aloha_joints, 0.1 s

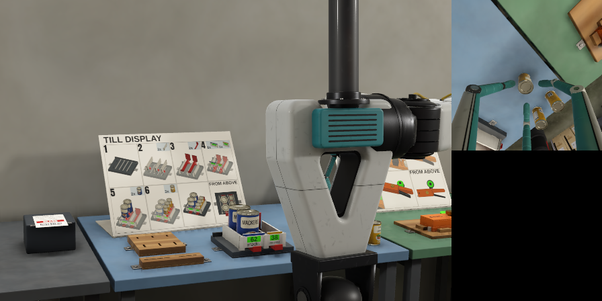R joints 94 66 -88 79 -88 100 3, 527 -425 904, -15 2 -99, -97 -18 15, 60, tips 0 -36 200, 31 18 199, -31 18 199. Torso joints 293. Base. Camera -892 672 1298, 89 -44 -14, -45 -89 2
[1.646, 1.152, -1.529, 1.385, -1.530, 1.747, 0.056, 0.34, 0.000, -0.036, 0.200, 0.031, 0.018, 0.199, -0.031, 0.018, 0.199, 0.293, 0.000, 0.000, 0.000]

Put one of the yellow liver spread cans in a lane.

[1.643, 1.153, -1.529, 1.388, -1.532, 1.743, 0.058, 0.34, 0.000, -0.034, 0.200, 0.030, 0.017, 0.199, -0.030, 0.017, 0.199, 0.293, 0.000, 0.000, 0.000]
